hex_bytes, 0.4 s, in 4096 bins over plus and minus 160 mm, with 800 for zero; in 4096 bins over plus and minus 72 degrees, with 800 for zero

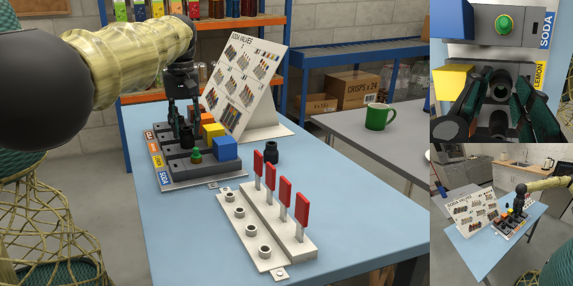R -85 315 777, 1 100 0, -100 1 -7, 38. Base. Camera 405, -1 42 91, 100 4 0

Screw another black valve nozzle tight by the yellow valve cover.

8028028037FC8075B3A73800800800
